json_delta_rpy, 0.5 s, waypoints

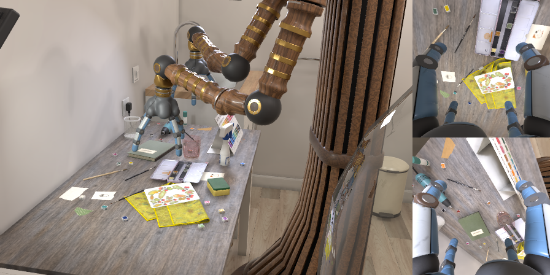R 461 -497 242, 0 0 -100, 0 100 0, 195, tips 0 -110 179, 109 0 179, 0 109 179, -109 0 179. L 562 -1 188, 8 -6 -99, -68 -73 -1, 195, tips 0 110 179, 110 0 179, 0 -110 179, -110 0 179. Base. Camera 342 1567 749, 3 -95 -33, -100 -4 3

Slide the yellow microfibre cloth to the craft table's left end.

{"right": {"position": {"x": 3.5, "y": -8.4, "z": 6.7}, "rotation": {"roll": -1.1, "pitch": 0.5, "yaw": -0.2}}, "left": {"position": {"x": -42.0, "y": 77.7, "z": -42.4}, "rotation": {"roll": 3.3, "pitch": 5.2, "yaw": -20.7}}, "base": {"forward": 0.0, "left": -0.1, "turn_left": 0.0}}
